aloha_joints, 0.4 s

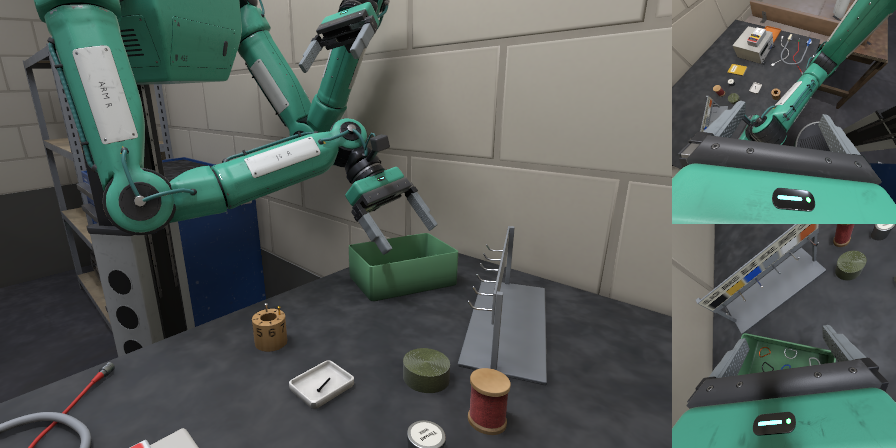R joints 12 10 -41 99 -25 -86 -103, 572 -129 117, 60 -33 -73, -58 -81 -11, 110. L joints 28 1 -22 123 72 -111 138, 415 -34 423, -19 -76 -61, -93 35 -14, 110. Torso joints 934. Camera 648 -848 371, -27 91 -31, 96 26 -4
[0.488, 0.015, -0.386, 2.148, 1.248, -1.933, 2.403, 1.00, 0.215, 0.167, -0.708, 1.732, -0.441, -1.505, -1.790, 1.00, 0.934]

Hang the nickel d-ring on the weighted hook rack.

[0.488, 0.014, -0.386, 2.148, 1.248, -1.933, 2.403, 1.00, 0.250, 0.133, -0.762, 1.709, -0.375, -1.616, -1.868, 1.00, 0.933]
